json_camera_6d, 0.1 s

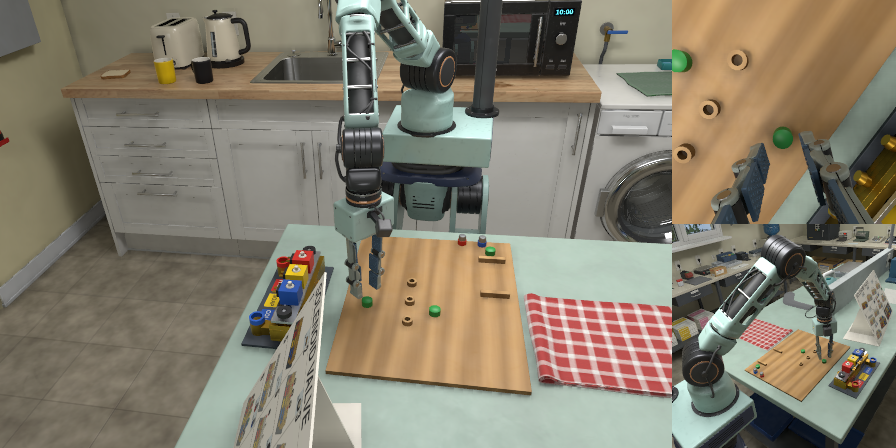R 57 113 1065, 5 86 51, -80 34 -50, 34. Base. Camera 709, -5 -86 -51
{"arm": {"position": [0.057, 0.113, 1.065], "rotation": [0.603, 0.380, -0.701, -0.796, 0.338, -0.502], "gripper": 0.034}, "base": [0.000, 0.000, 0.000]}

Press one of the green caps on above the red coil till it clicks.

{"arm": {"position": [0.058, 0.117, 1.067], "rotation": [0.602, 0.381, -0.701, -0.797, 0.338, -0.501], "gripper": 0.034}, "base": [0.000, 0.000, 0.000]}
